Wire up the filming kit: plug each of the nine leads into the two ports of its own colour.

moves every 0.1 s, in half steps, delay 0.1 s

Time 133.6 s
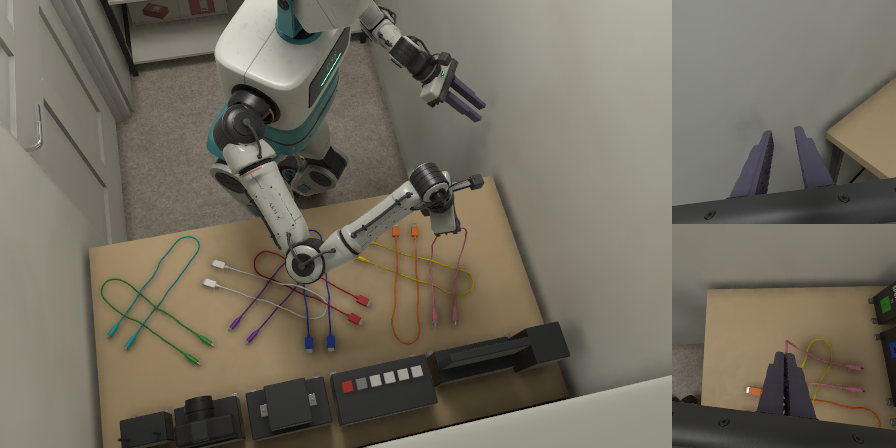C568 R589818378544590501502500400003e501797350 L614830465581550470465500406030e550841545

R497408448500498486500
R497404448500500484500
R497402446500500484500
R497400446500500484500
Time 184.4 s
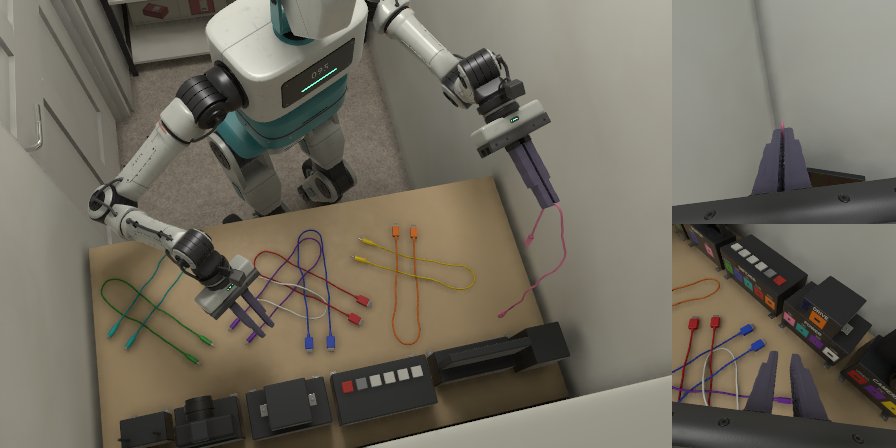C568 R480825321549577458436500423018e394810386 L606730359547528416413498451003e589777451

L481452511497506494500
L489476506
hold
L500498500500500500500
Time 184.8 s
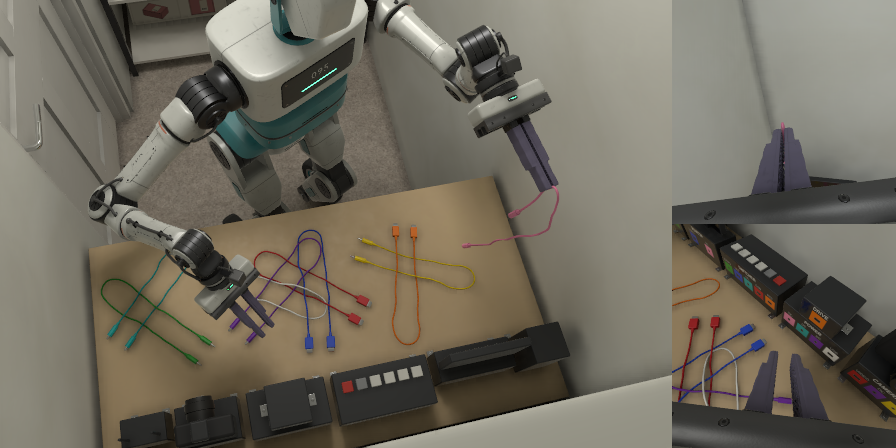C568 R480825321549577459436500423018e394810386 L603723361545526414411500454003e588772450

hold
hold
hold
hold
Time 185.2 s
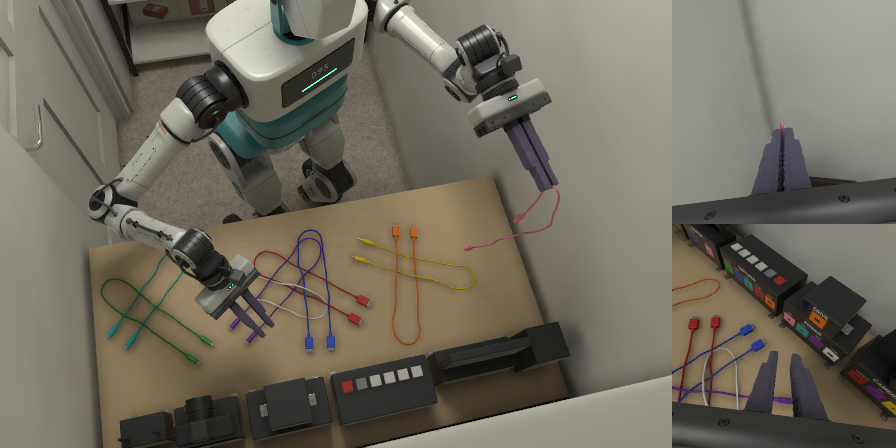C568 R480825321549577459436500423018e394810386 L603723361545526414411500454003e589772450

hold
hold
hold
hold
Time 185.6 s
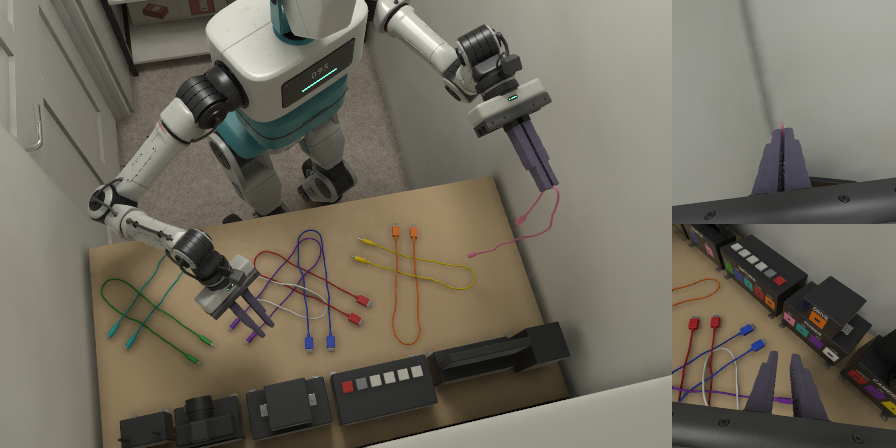C568 R480825321549577459436500423018e394810386 L603723361545526414411500454003e589772450

hold
hold
hold
hold
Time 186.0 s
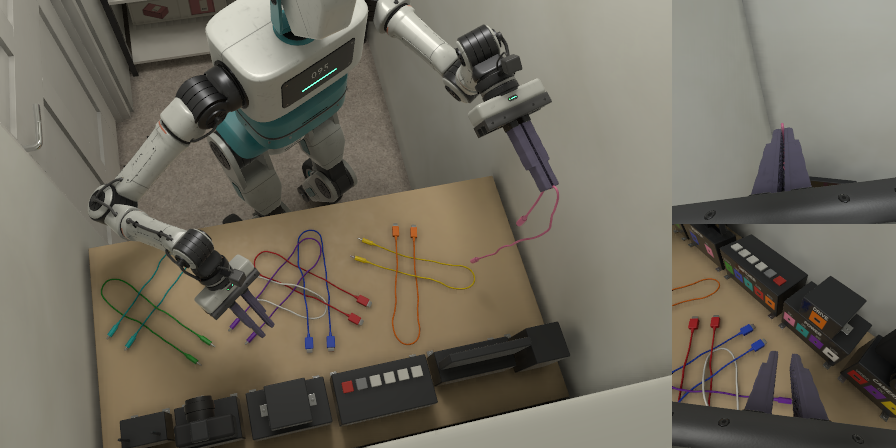C568 R480825321549577459436500423018e394810386 L603723361545526414411500454003e589772450

hold
hold
hold
hold
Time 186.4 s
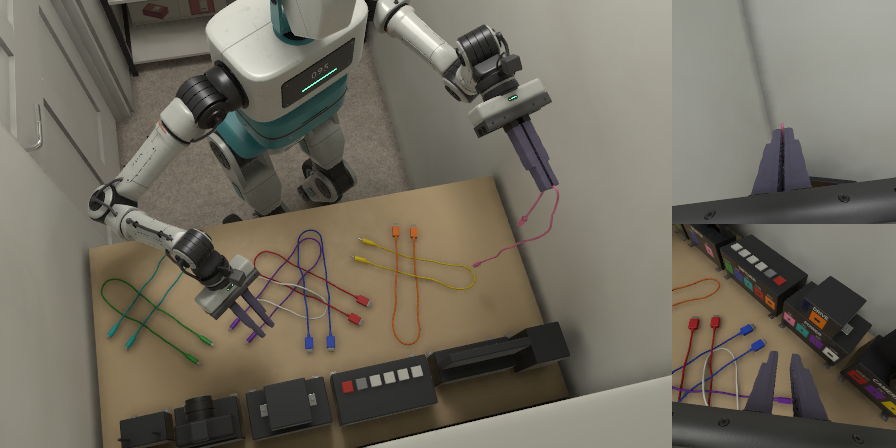C568 R480825321549577459436500423018e394810386 L604723361545526414411500454003e589772450

hold
hold
hold
hold
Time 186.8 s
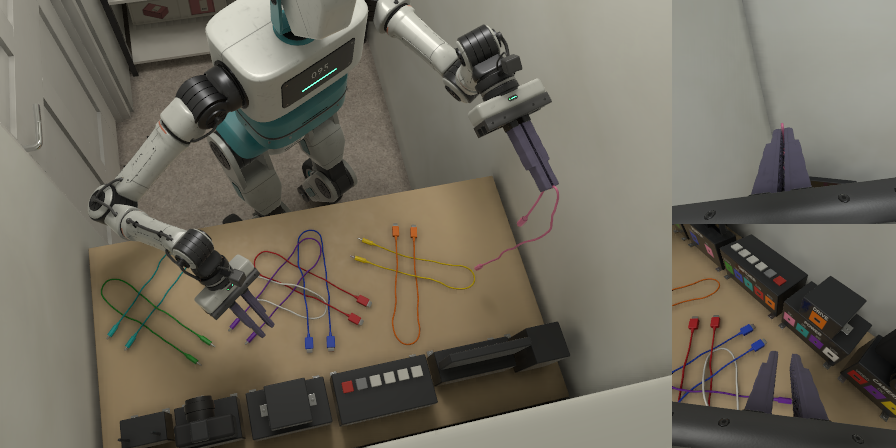C568 R480825321549577459436500423018e394810386 L603723361545526414411500454003e589772450

hold
hold
hold
hold
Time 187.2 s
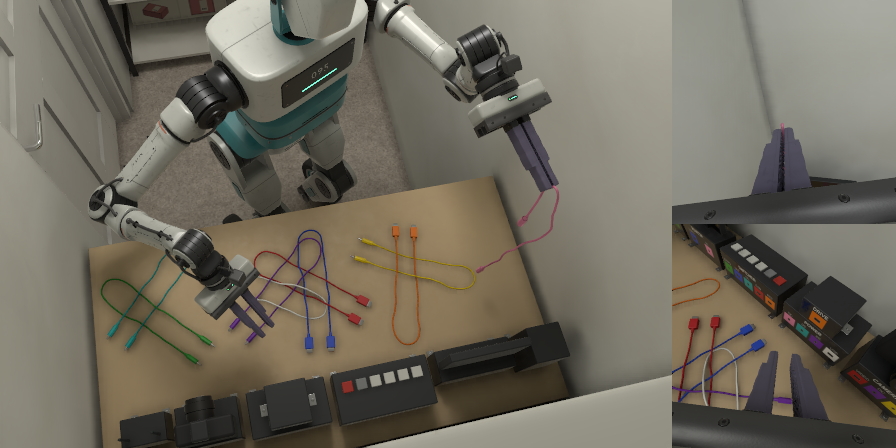C568 R480825321549577459436500423018e394810386 L603723361545526414411500454003e589772450

hold
hold
hold
hold
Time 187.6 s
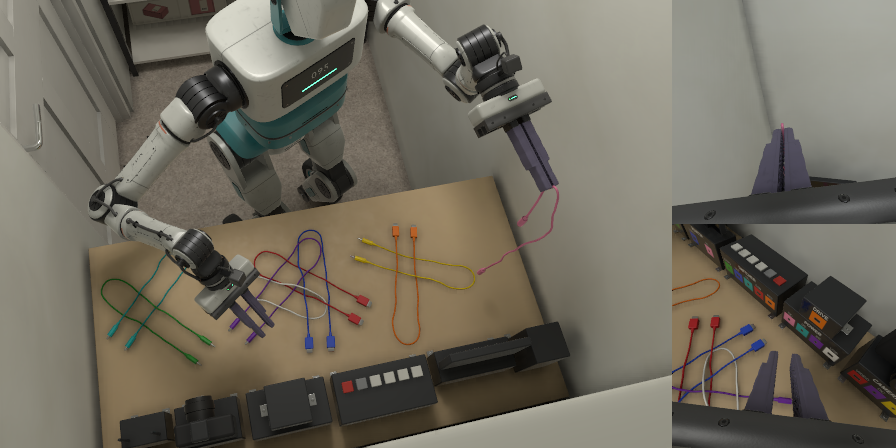C568 R480825321549577459436500423018e394810386 L603723361545526414411500454003e589772450

hold
hold
hold
hold
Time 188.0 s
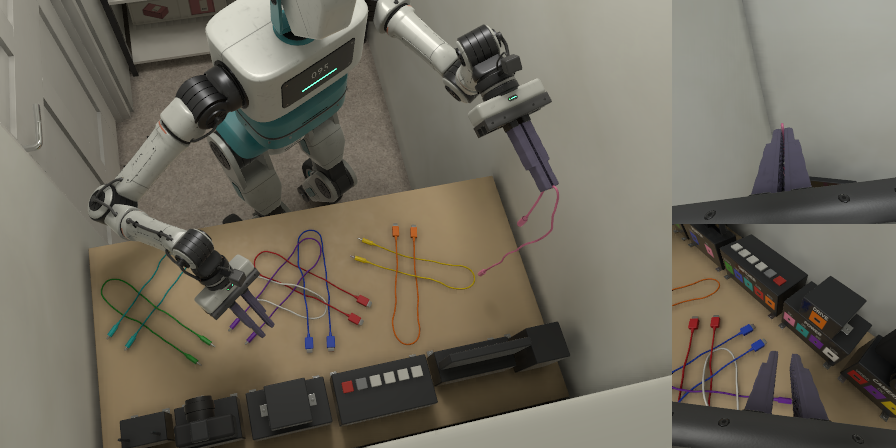C568 R480825321549577459436500423018e394810386 L603723361545526414411500454003e589772450

hold
hold
hold
hold
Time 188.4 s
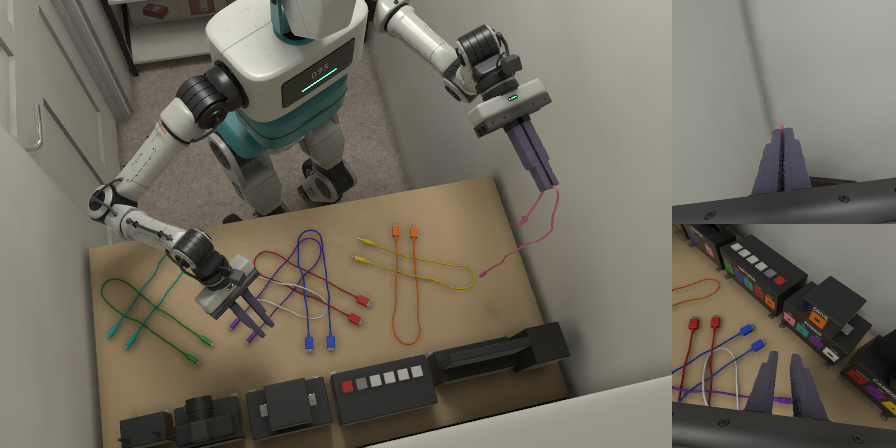C568 R480825321549577459436500423018e394810386 L603723361545526414411500454003e589772450

hold
hold
hold
hold
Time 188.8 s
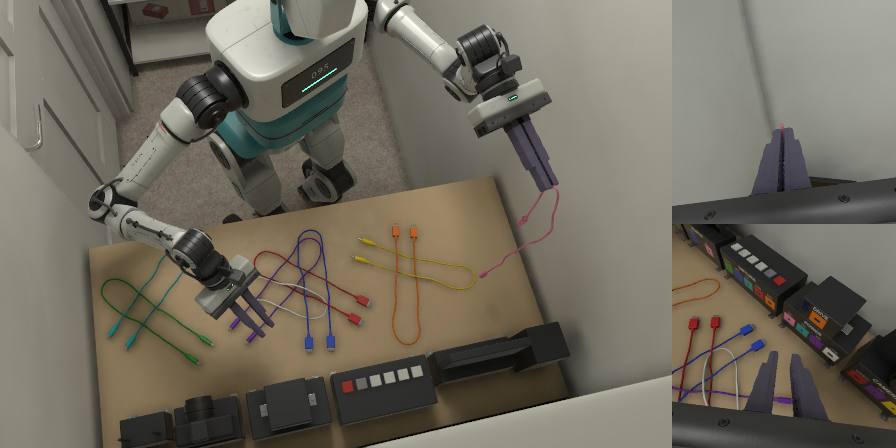C568 R480825321549577459436500423018e394810386 L603723361545526414411500454003e589772450

hold
hold
hold
hold
hold
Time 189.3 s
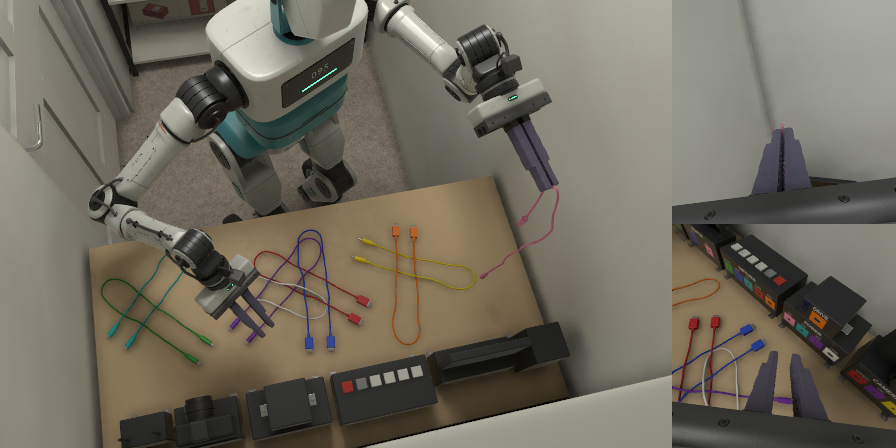C568 R480825321549577459436500423018e394810386 L603723361545526414411500454003e589772450

hold
hold
hold
hold
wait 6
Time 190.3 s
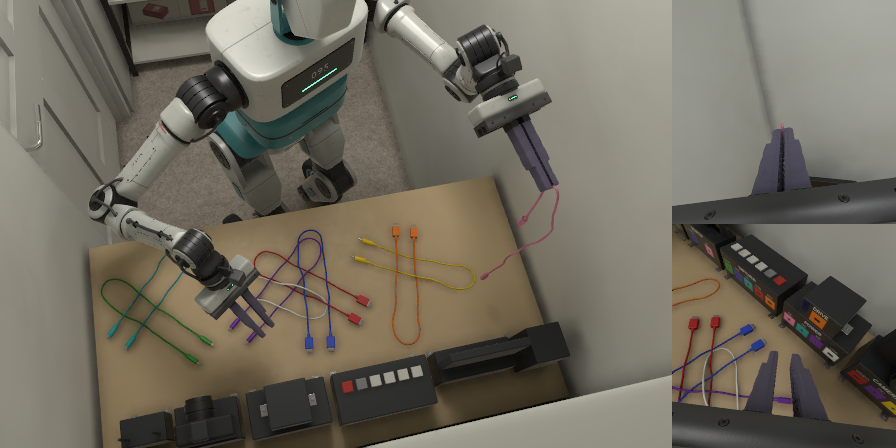C568 R480825321549577459436500423018e394810386 L603723361545526414411500454003e589772450

hold
hold
hold
hold
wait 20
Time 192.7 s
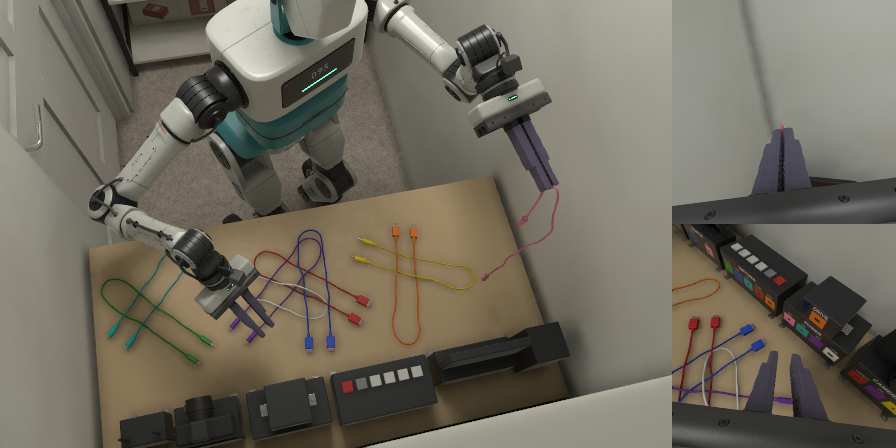C568 R480825321549577459436500423018e394810386 L603723361545526414411500454003e589772450

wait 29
L500502498
L499506494502502500500
L496516484504504501500
L493524475506504503500
L490532467508504503500
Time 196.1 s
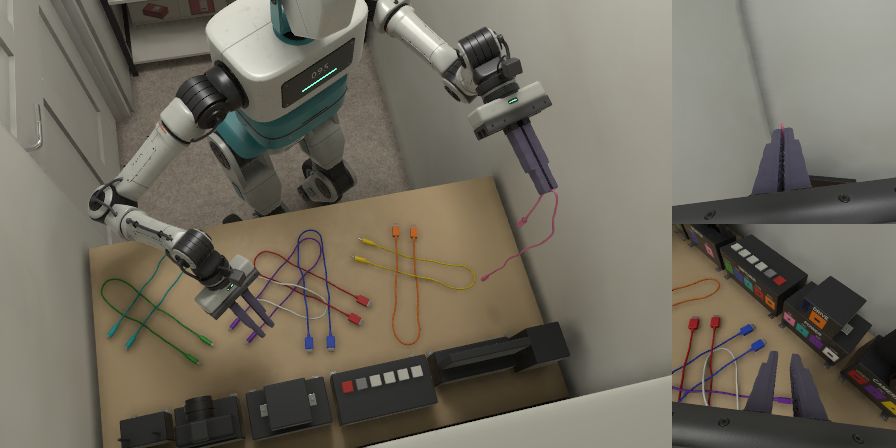C568 R480825321549577458436500423018e394810386 L603726359543528414411500455003e588773449

L489536463508506503500
L489538461509508505500
L489540461509508505500
L489538461509506505500
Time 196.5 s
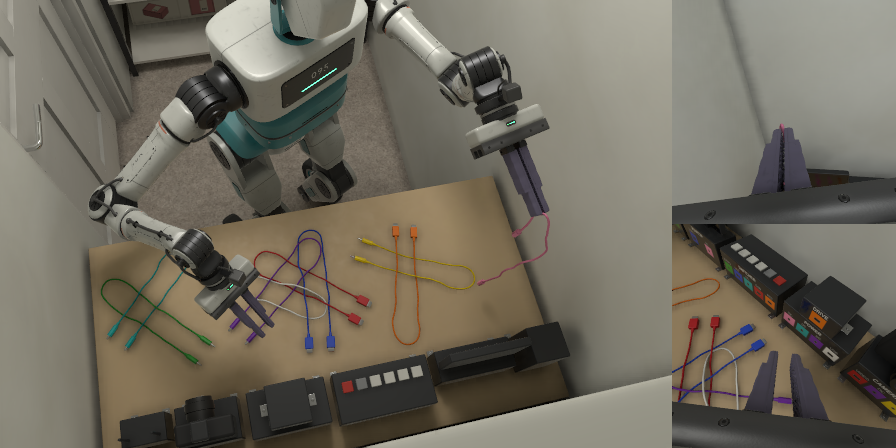C568 R480825321549577458436500423018e394810386 L601734350538535415409500459003e585773447

L489538463510506503500
L488534467508508503500
L487532476506508503500
L477534491506508503500
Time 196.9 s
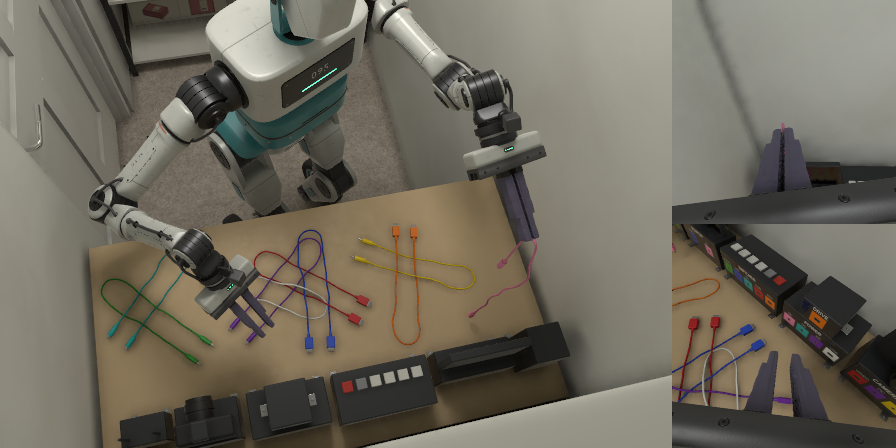C568 R480825321549577458436500423018e394810386 L598742343533542415407500464003e582773445

L462540505506512501500
L450546519506516501500
L441554528506520503500
L436558533506522503500e510552513
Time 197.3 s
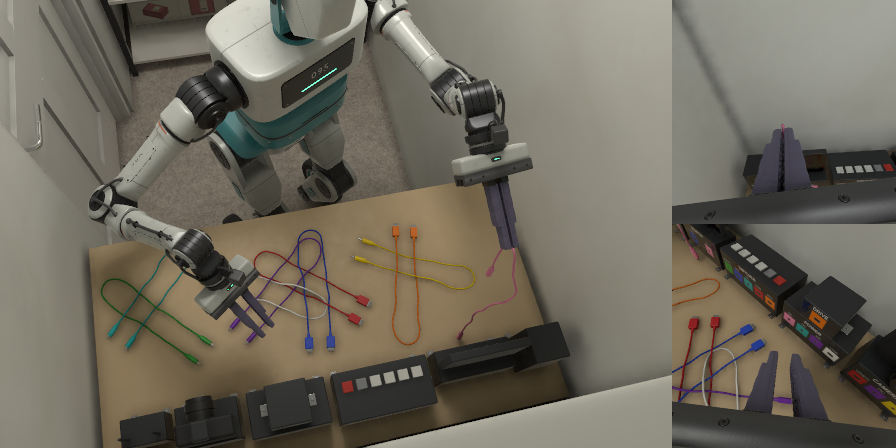C568 R480825321549577459436500423018e394810386 L589751344523546414403500474003e582782446

L434558533508522501500
L432560533508522501500
L432560533508522501500
L438560534508522501500
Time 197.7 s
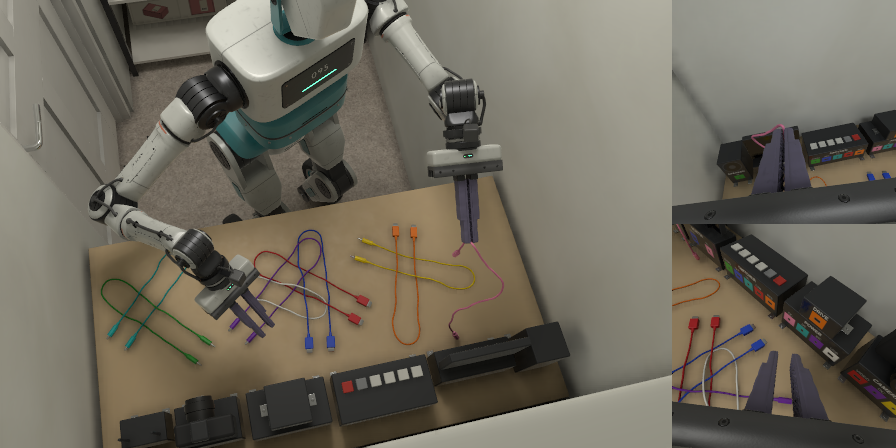C568 R480825321549577459436500423018e394810386 L574764352509550414401501490003e583794449

L443560538506520501500
L453560543502518502500
L464560549498518500500
L473562556496516501500
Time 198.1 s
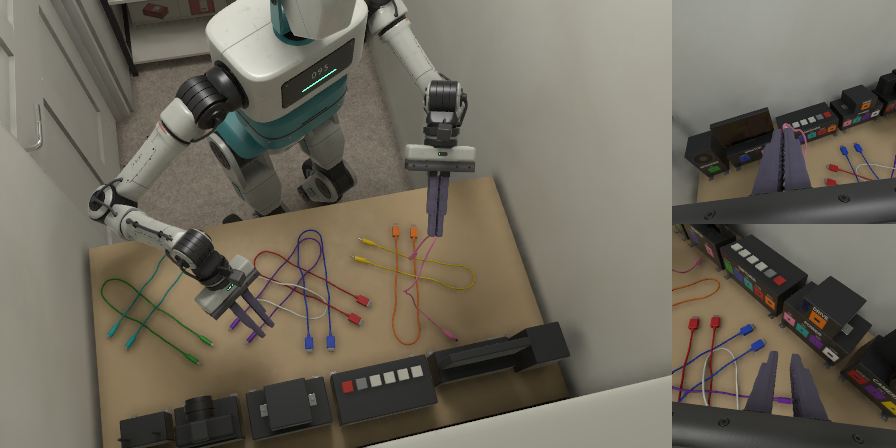C568 R480825321549577459436500423018e394810386 L563777361496553415400500504003e583807455

L478562559496514501500
L483560557494512501500
L489560556494510501500
L509558551498502500500
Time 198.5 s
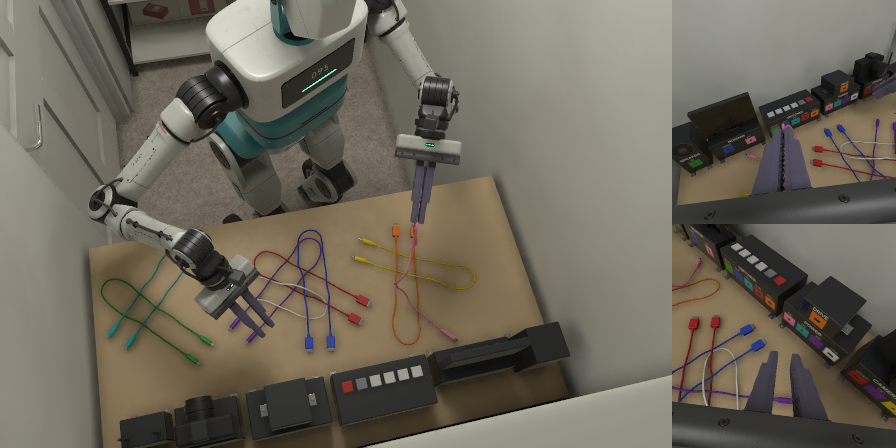C568 R480825321549577459436500423018e394810386 L558791373488548413401501514003e584823470

L530554546500492502500
L552550541504482501500
L567546535506476499500
L572542529508474499500
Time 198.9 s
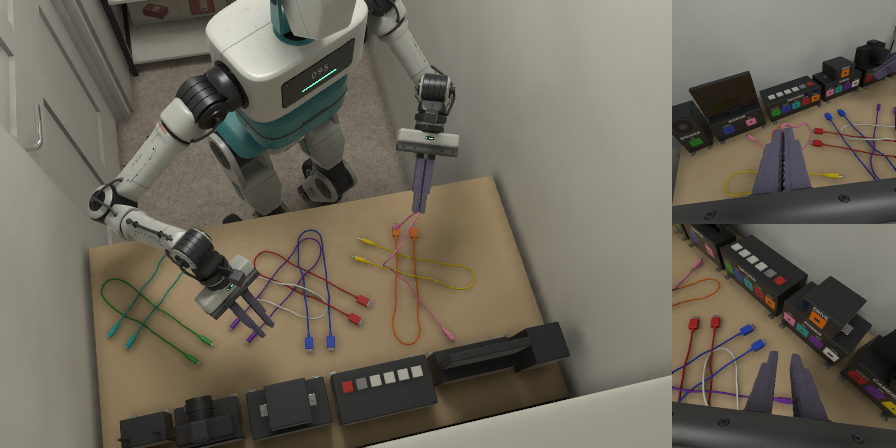C568 R480825321549577459436500423018e394810386 L566802383495549413400500506003e585831484

L571538521510472501500
L570534507514470500500
L570530493520468501500
L574528482525466505500
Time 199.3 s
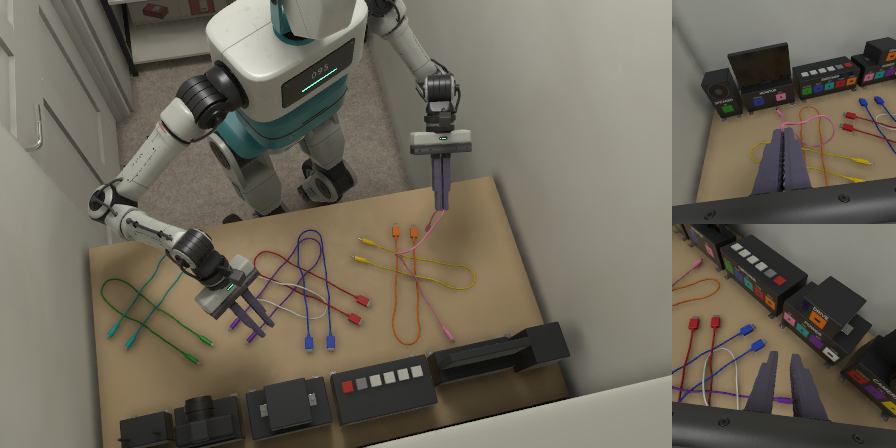C568 R480825321549577458436500423018e394810386 L582810387513557419401500485003e586830485

L576530480527466506500
L576528480527464508500
L572526480526466511500
L560522484521470509500
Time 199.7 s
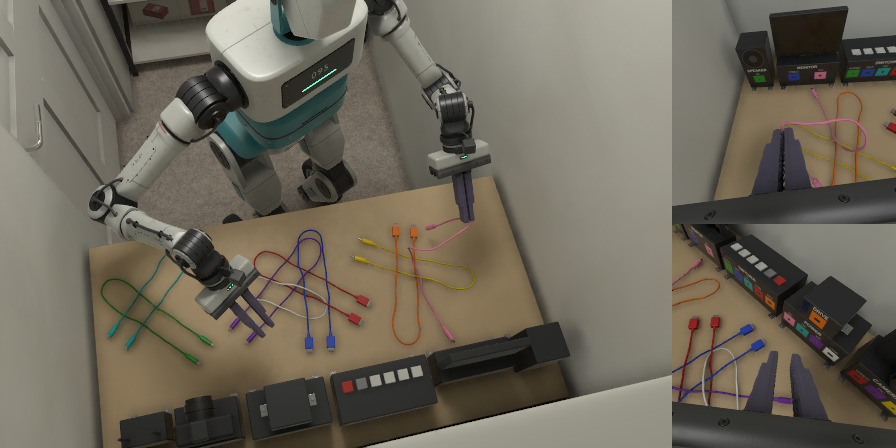C568 R480825321549577458436500423018e394810386 L599817382528573437409500459003e588822473

L545520490517478508500
L520522499513490506500
L499528508509504505500
L481542521509514505500
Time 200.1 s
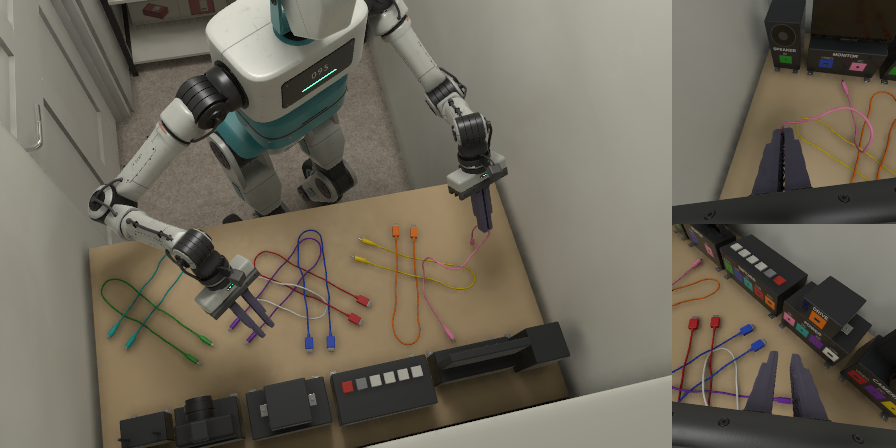C568 R480825321549577458436500423018e394810386 L606822381530582451414500448003e588818470

L470556530511522507500
L462566533515526506500
L460568536515526506500
L460568536515526506500
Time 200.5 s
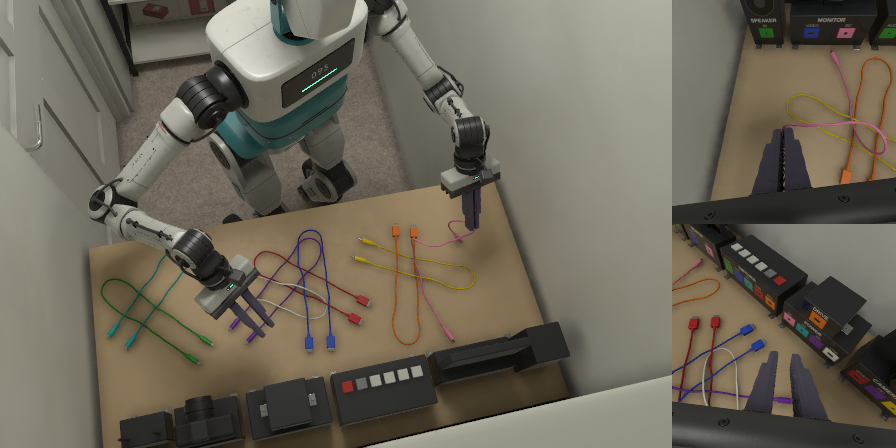C568 R480825321549577459436500423018e394810386 L599834387519587454407501463003e587825477

L461568538517526506500
L463566537517526504500
L464564535514526502500
L468560533514524502500
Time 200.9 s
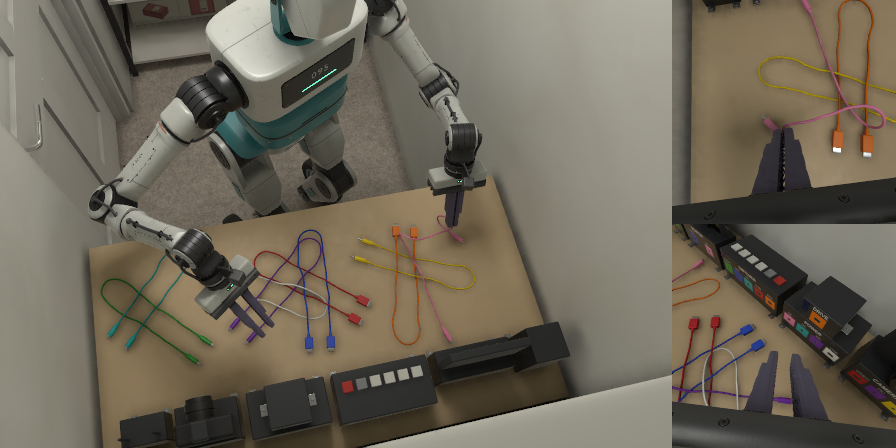C568 R480825321549577459436500423018e394810386 L591849395507592462402501482003e586830484

L473550528512520502500
L482532519508512503500
L491516509504506501500
L496506503502502500500
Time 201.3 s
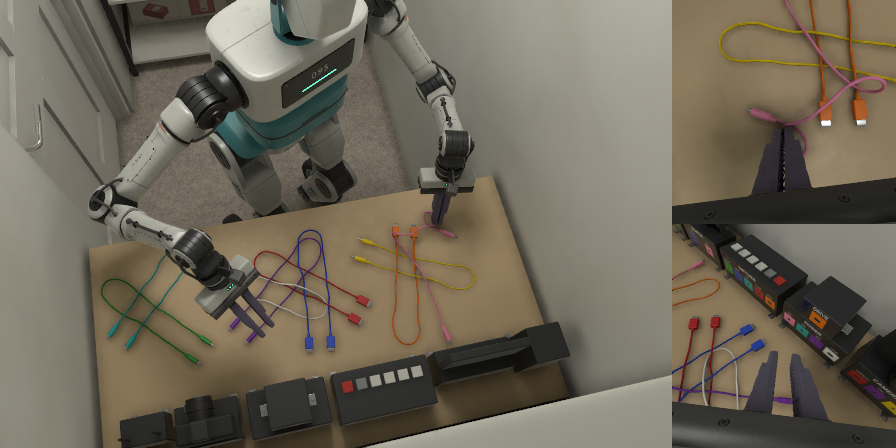C568 R480825321549577459436500423018e394810386 L586858400502595469400500495003e585831487

hold
L500500500
hold
hold
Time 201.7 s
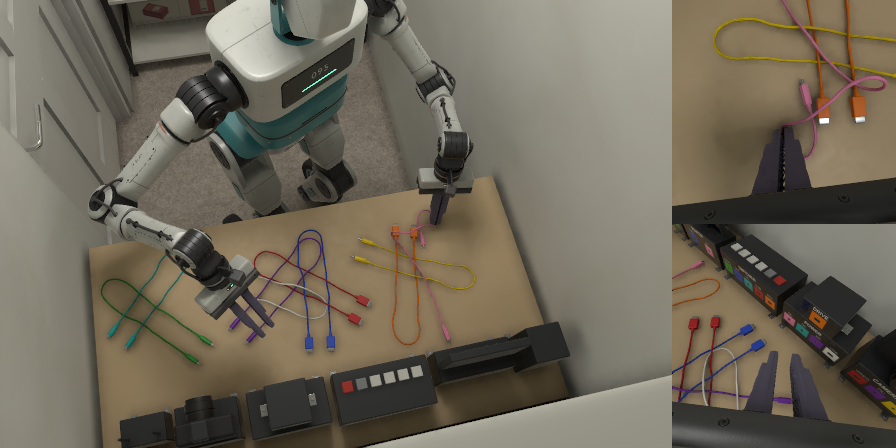C568 R480825321549577459436500423018e394810386 L586859401502595469400500495003e585831487

hold
hold
hold
hold
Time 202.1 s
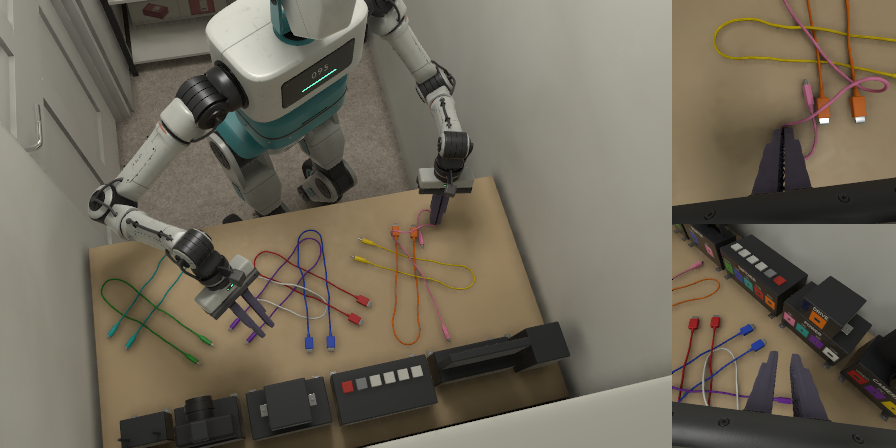C568 R480825321549577458436500423018e394810386 L586859401502595469400500495003e585831487

L500494500498498500500
L502484498494494499500
L503464496488488500500
L507446493482482498500
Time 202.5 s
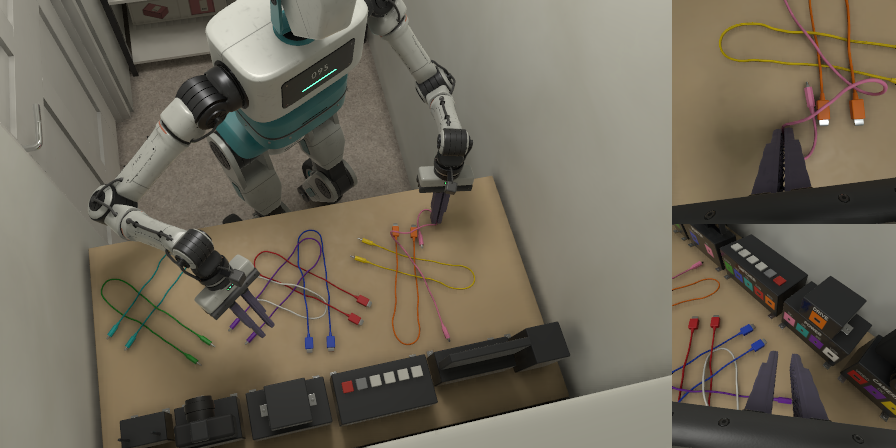C568 R480825321549577459436500423018e394810386 L586855400504593465400500490003e585832487

L514434486477478497500
L520430481475474495500
L529428472473472494500
L536428465473470492500
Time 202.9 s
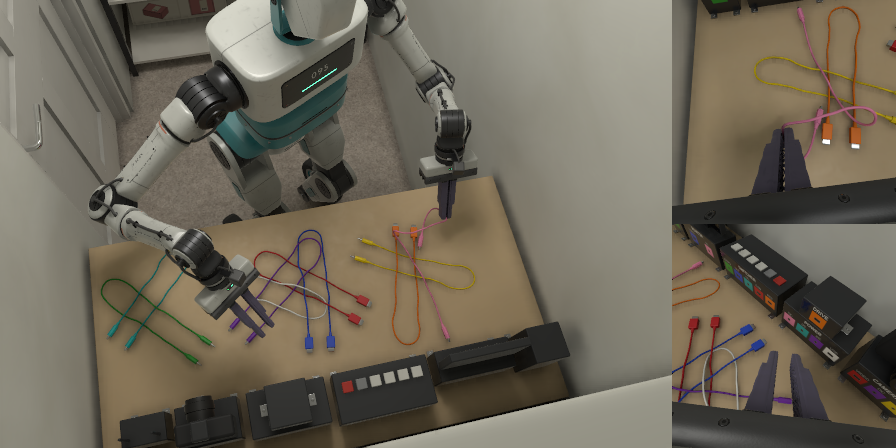C568 R480825321549577459436500423018e394810386 L590840396515585450404500472003e585831487

L543428460474470489500
L545426460474470487500
L547426461472468486500
L547428461474468485500
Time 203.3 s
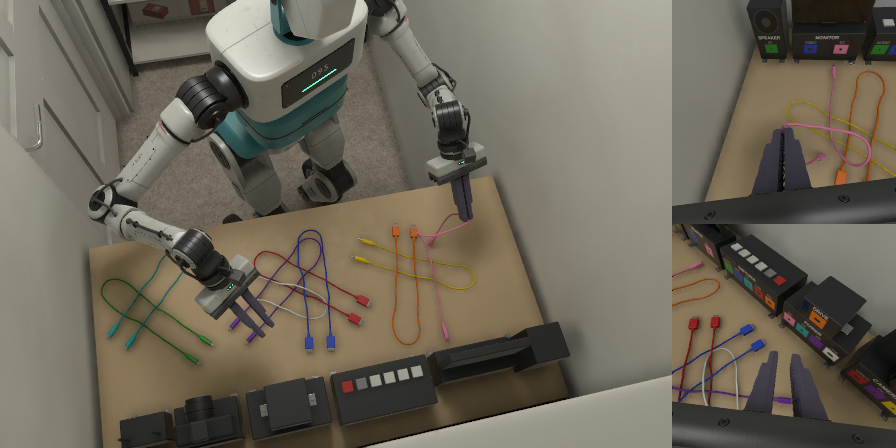C568 R480825321549577458436500423018e394810386 L600823388535572440414500450003e585828480

L542436466478472487500
L533446473482478486500
L522464485489486489500
L511482492493492495500
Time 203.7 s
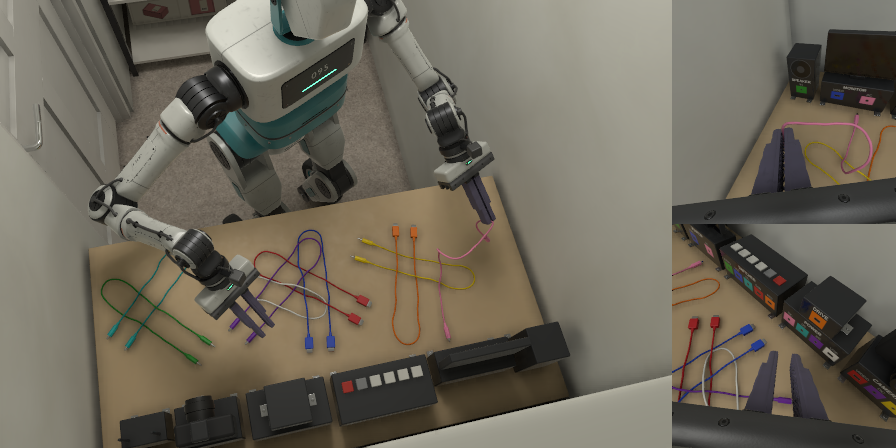C568 R480825321549577458436500423018e394810386 L608812382552560439423500436003e585825474

hold
L500500498
hold
hold
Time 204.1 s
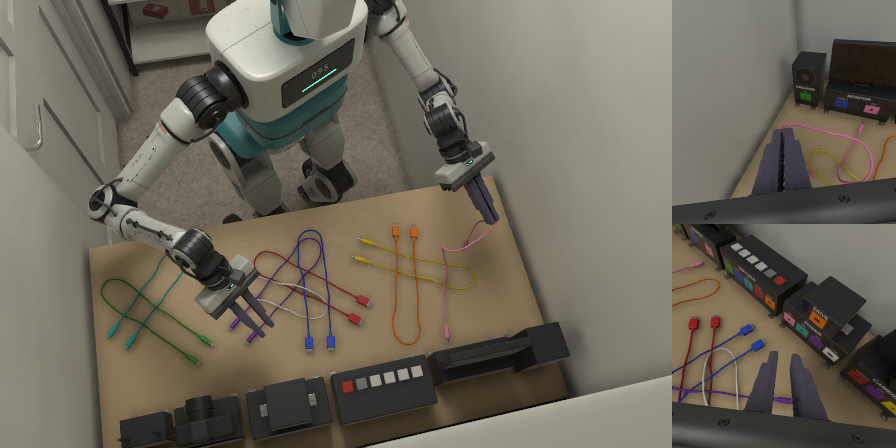C568 R480825321549577458436500423018e394810386 L608811381553558439424500435003e585825474

hold
hold
hold
hold
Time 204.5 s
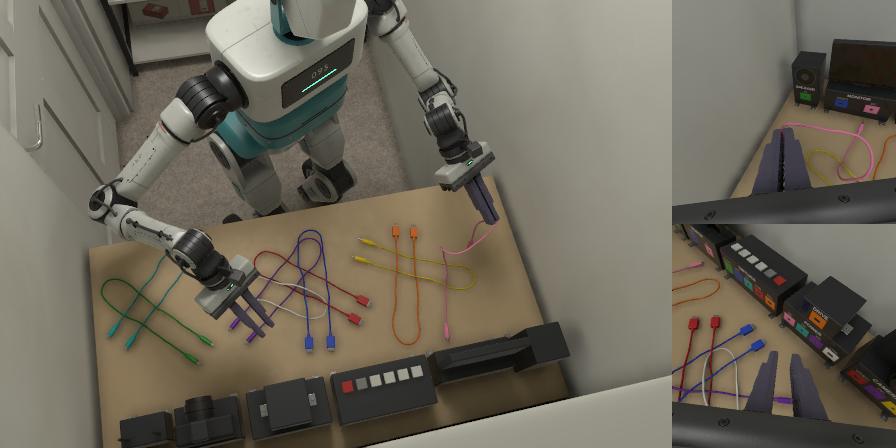C568 R480825321549577458436500423018e394810386 L608811381553559439424500435003e585825474

hold
hold
hold
hold
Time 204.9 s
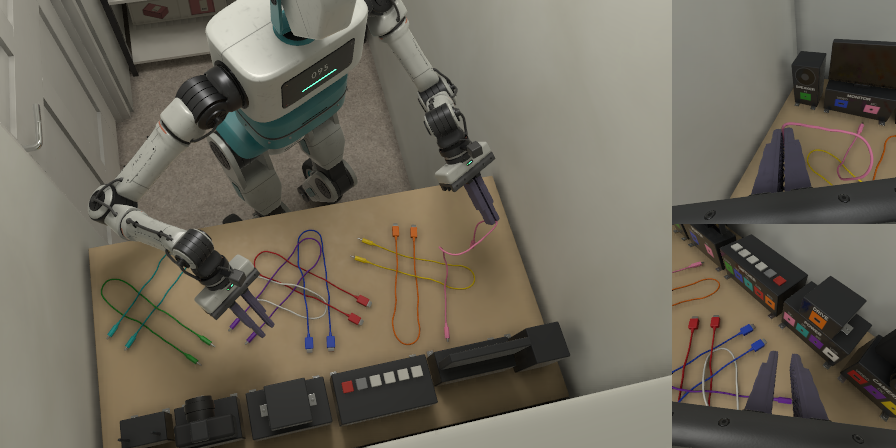C568 R480825321549577459436500423018e394810386 L608811381553559439424500435003e585825474

hold
hold
hold
hold
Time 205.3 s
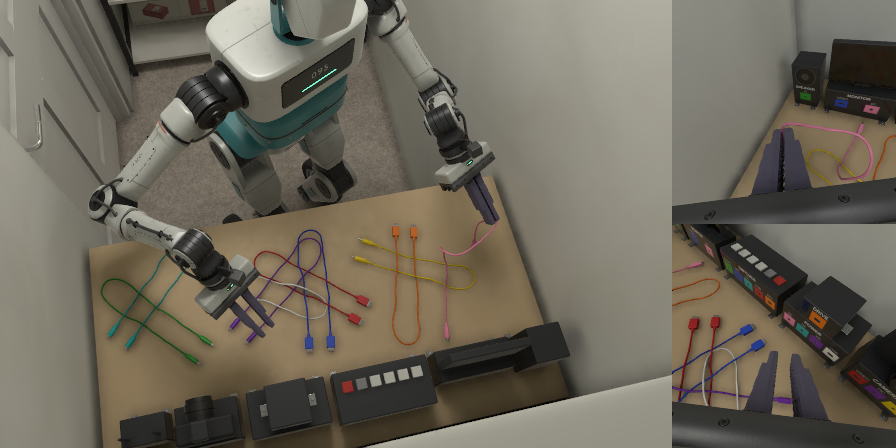C568 R480825321549577459436500423018e394810386 L608811381553559439424500435003e585825474

hold
hold
hold
hold
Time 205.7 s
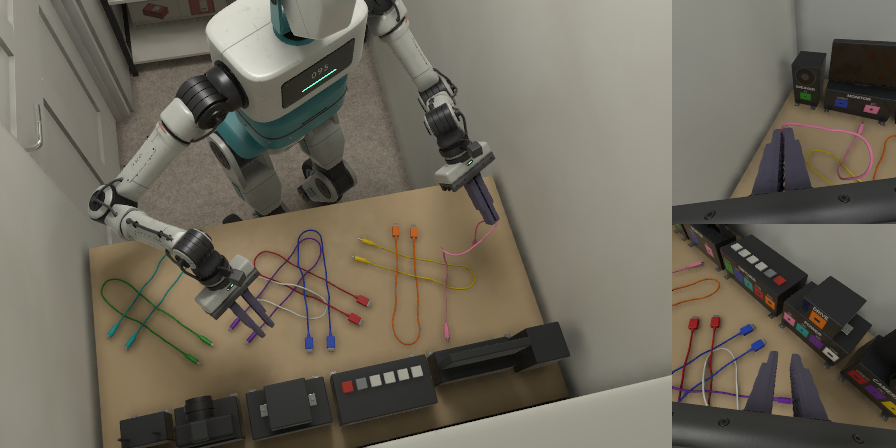C568 R480825321549577459436500423018e394810386 L608811381553559439424500435003e585825474

hold
L500504502
L500510502502502502500
L501522504504504503500
L499536506505504505500
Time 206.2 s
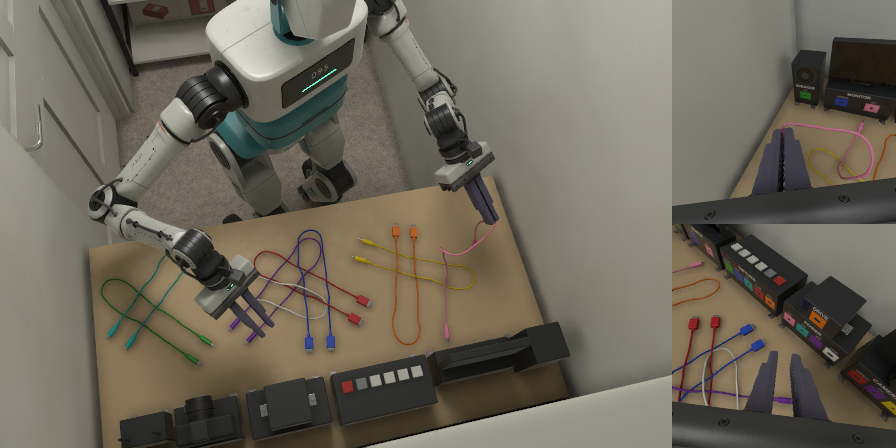C568 R480825321549577459436500423018e394810386 L608813382552560439424500436003e585826475

L499548508507506505500
L497552508509506505500
L497548508507506505500
L497542506507508505500
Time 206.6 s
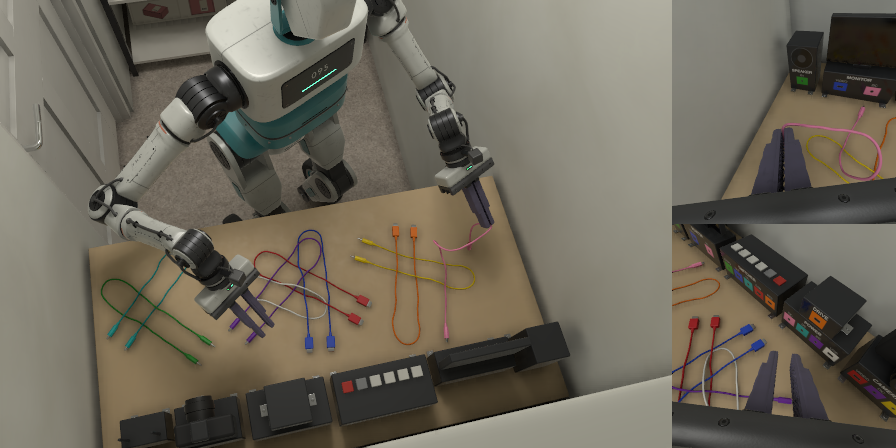C568 R480825321549577459436500423018e394810386 L608823383547565440421500439003e584830480

L489536510509510507500
L482536515509514507500
L473540522513520508500
L467546527515526510500
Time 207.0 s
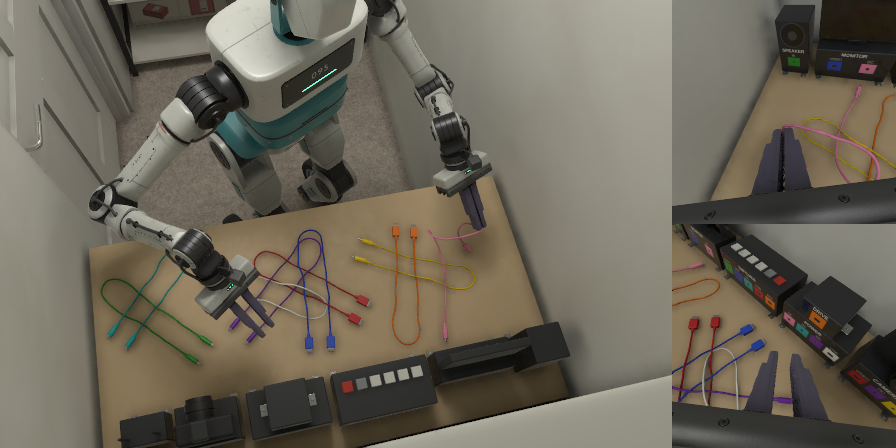C568 R480825321549577459436500423018e394810386 L605832386538571440415500447003e584832485

L464550529517528510500
L462554531519528508500
L462552531519528508500
L462552531519528508500
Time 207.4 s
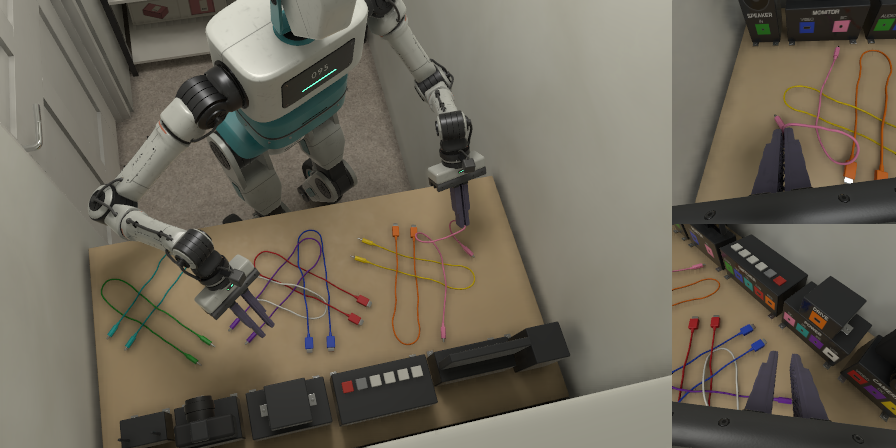C568 R480825321549577459436500423018e394810386 L597843392521580444406500465003e585833491

L464550533521528505500
L464550533521528505500
L467546529519526504500
L473538526514522502500
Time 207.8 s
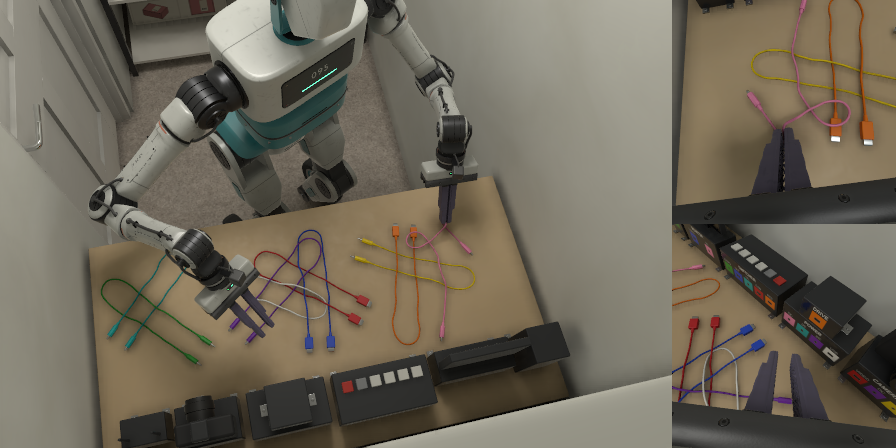C568 R480825321549577459436500423018e394810386 L588853399506589454401500486003e586833494

L482526517510514501500
L491516509506508501500
hold
hold
